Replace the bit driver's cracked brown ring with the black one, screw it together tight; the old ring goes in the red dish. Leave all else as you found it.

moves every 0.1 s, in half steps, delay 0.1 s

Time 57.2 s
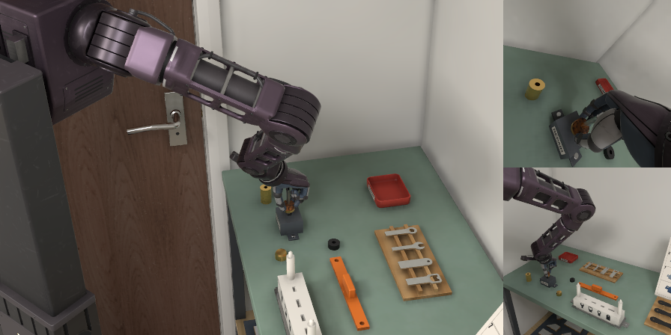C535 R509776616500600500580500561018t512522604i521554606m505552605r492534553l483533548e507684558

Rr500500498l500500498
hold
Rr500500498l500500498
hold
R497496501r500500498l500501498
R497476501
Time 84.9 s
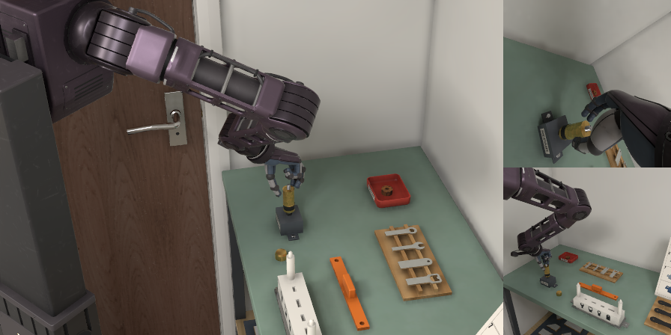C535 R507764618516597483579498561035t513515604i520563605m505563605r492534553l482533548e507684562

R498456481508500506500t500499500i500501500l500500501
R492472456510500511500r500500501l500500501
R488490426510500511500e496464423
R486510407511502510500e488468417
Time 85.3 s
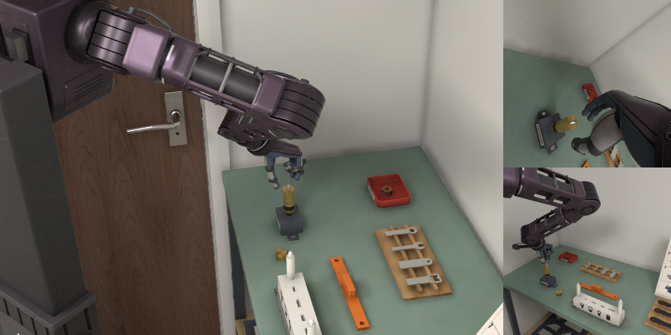C535 R506757612511599489579498561038t513514604i520564605m505564605r492534555l482533549e509678553

R484530402513502510500e482476421
R487554419512500512500
R492578446510500511500
R496580471507500508500
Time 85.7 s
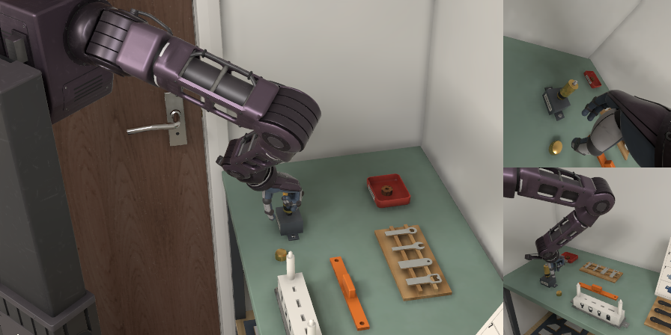C535 R504765593503600497580499560038t513514604i520564605m505564605r492534555l482533550e505673538

R497566492
R497540501
R496518503500500500500
hold
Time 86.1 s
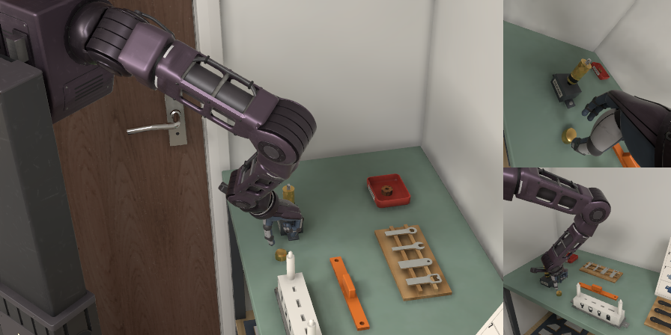C535 R503778591500600500580500560038t513514604i520564605m505564605r492534555l482533550e504680540

hold
hold
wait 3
R499516497
R498532495t500505500i500495500m500495500
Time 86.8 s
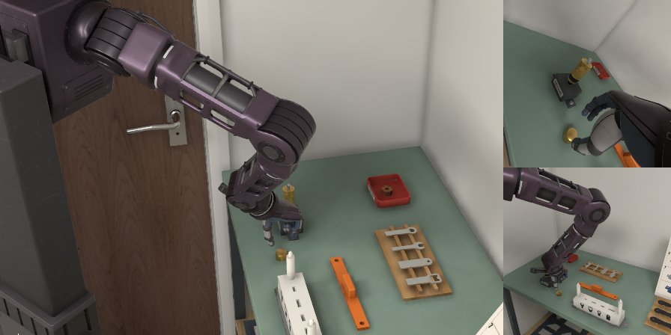C535 R503778591500600500580500560038t513514604i520564605m505564605r492534555l482533550e503681540

R497540496
R498538499t500505500i500494500m500495500
R498530499t500504500i500494500m500495500e496520518
R497522501t500504500i500494500m500495500
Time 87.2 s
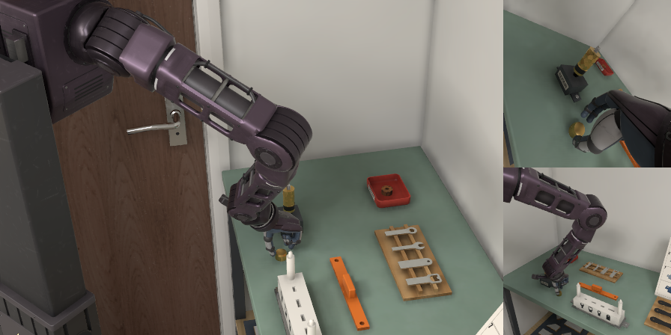C535 R503785590500600500580500560029t513518604i520560605m505560605r492534555l482533550e502686542

R499510502t500504500i500494500m500495500
R497504501t500499500i500494500m500495500
Rt500499500i500499500m500495500
Rt500504499i499497499m500499499
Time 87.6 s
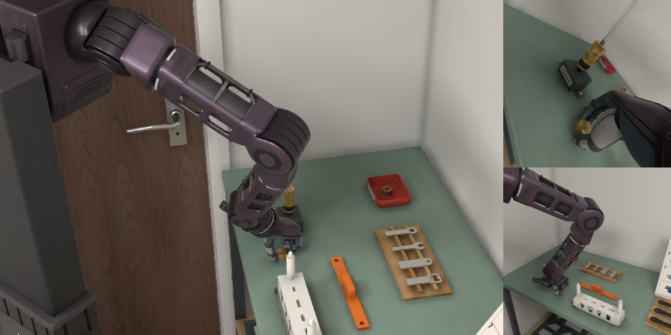C535 R503788590500600500580500560021t513520605i520554606m505554605r492534555l482533550e502688544

Rt501512498i499496499m500499499r500500499l501500499
Rt501514497i499495498m500498498r500500497l501500498
R499494502m500496498
R499474502i499493498m500495498l501500498
